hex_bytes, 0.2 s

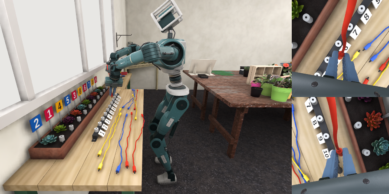R -290 302 1289, -13 95 -28, -99 -10 10, 12. L -231 332 1020, -23 94 24, 92 13 37, 12. Base. Camera 466, 0 33 94, 100 -1 0

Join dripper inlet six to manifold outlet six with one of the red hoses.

9B78E593C80F980899FF68237C88C77F396174DFFF800800800
